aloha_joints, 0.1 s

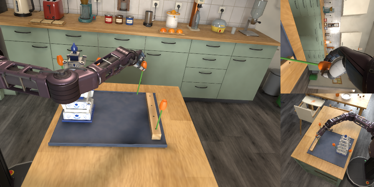R joints 89 43 -84 79 98 -29 -60, 682 -122 1118, 74 4 -67, 17 95 25, 25, tips 13 20 104, 20 58 105, 5 58 105, -8 36 47, -18 35 43. Torso joints 687. Base. Camera 294 -925 1534, 37 76 -54, 92 -38 9
[1.561, 0.750, -1.462, 1.378, 1.714, -0.504, -1.043, 0.31, 0.013, 0.020, 0.104, 0.020, 0.058, 0.105, 0.005, 0.058, 0.105, -0.008, 0.036, 0.047, -0.018, 0.035, 0.043, 0.687, 0.000, 0.000, 0.000]

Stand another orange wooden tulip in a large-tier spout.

[1.561, 0.941, -1.437, 1.616, 1.804, -0.518, -1.074, 0.13, 0.013, 0.035, 0.100, 0.019, 0.050, 0.103, 0.004, 0.051, 0.102, -0.009, 0.035, 0.048, -0.018, 0.035, 0.043, 0.686, 0.000, 0.000, 0.000]
